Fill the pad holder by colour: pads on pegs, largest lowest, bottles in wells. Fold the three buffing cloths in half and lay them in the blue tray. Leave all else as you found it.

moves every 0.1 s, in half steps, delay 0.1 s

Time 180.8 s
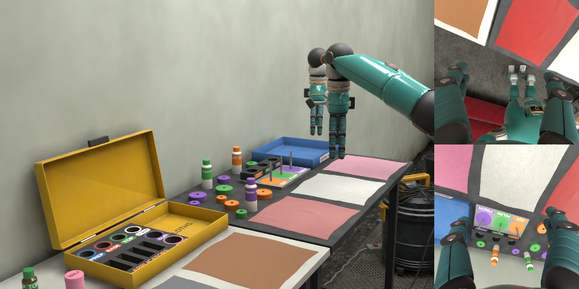C514 R585596696500600500479500402126t500425646i512574647m488574647e651556723 L579586587501600500521500598126t500575645i512426647m488426647e616553528

hold
B503502502
B511506508
B521513516
B532519523
B540525529
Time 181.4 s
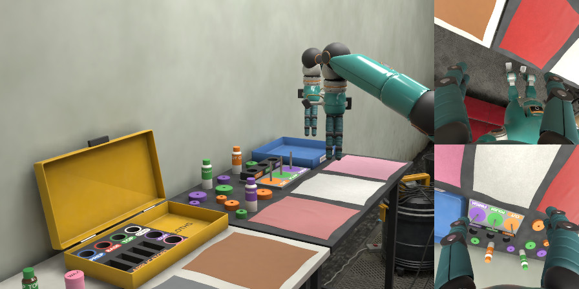C514 R576596690500600500482500402126t500425646i512574647m488574647e644556720 L573586581500600500518500598126t500575645i512426647m488426647e614553525

B547529534
B551532538
B554534540
B555535541
B552533539
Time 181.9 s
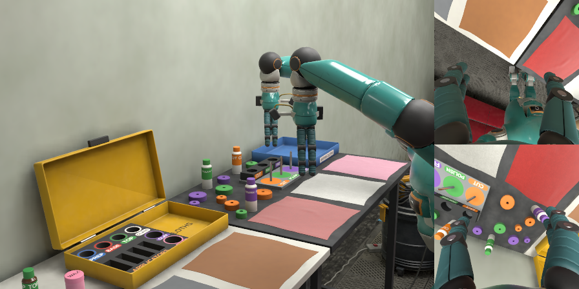C514 R537596658500600500495500400126t500425646i512574647m488574647e602556699 L549586550500600500504500600126t500575645i512426647m488426647e598553501

B548530536
B543527532
B537522527
B528517521
B517510513
